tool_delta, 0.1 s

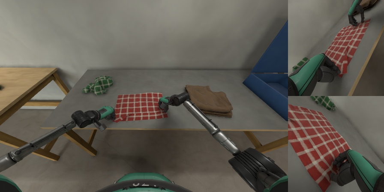R 137 560 425, 1 100 -2, -45 3 89, 28, tips 15 25 124, 21 68 125, 4 69 125, -12 63 122, -27 65 109. L -202 552 341, 8 99 15, -48 17 -86, 0, tips 12 -50 121, 21 -48 125, 2 -48 125, -13 -47 122, -28 -49 109. Base. Head 0 42. Camera 577, 0 71 71, 100 0 0

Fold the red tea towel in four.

R498500501503500506501t500499500i500499500m500500500r500500500l500501500 L511502498t507471482i497521489m503510494l500500500 B500500500 E499500
